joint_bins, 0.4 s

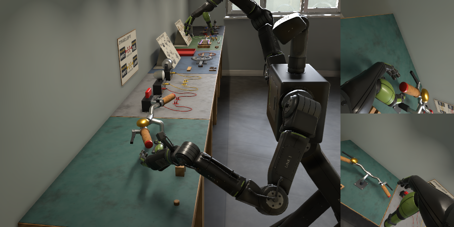R joints -12 133 57 87 117 -91 33, 404 -281 517, 0 0 -100, 100 0 0, 96, tips 15 -12 123, 21 106 124, 4 106 125, -13 107 122, -28 104 102. L joints 24 39 -7 102 71 -58 98, 571 213 171, 36 -93 -3, -71 -29 65, 45, tips 15 -17 124, 23 -76 125, 6 -77 125, -10 -41 65, -21 -40 59. Torso joints 429. Base. Camera 340 1322 765, 12 -92 -37, -99 -12 -4

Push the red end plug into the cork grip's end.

128 128 128 128 128 128 128 255 128 128 128 128 128 128 128 128 128 128 128 128 128 128 128 112 143 149 123 156 125 106 119 128 128 128 128 128 128 128 128 128 128 129 129 128 128 129 128 128 128 128
